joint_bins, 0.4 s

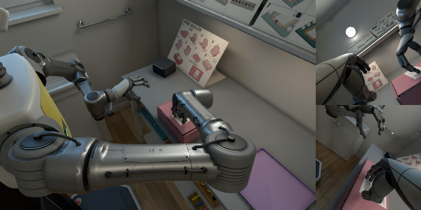R joints 75 48 -88 107 93 -36 -21, 582 -38 909, 0 0 -100, 2 100 0, 35, tips 14 26 134, 25 77 136, 7 77 135, -12 77 132. L joints 27 48 -82 133 -55 -91 93, 488 146 992, 77 1 -64, -64 -1 -77, 64, tips 12 -11 134, 25 -91 135, 7 -91 136, -12 -92 131. Torso joints 772. Base. Camera 212 -546 1637, 32 63 -71, 86 -51 -7

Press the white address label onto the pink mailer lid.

134 161 139 144 159 115 103 156 126 118 128 128 135 128 128 137 128 128 137 128 128 128 128 129 128 127 127 157 128 128 128 128 128 128 128 128 128 128 128 128 127 128 128 128
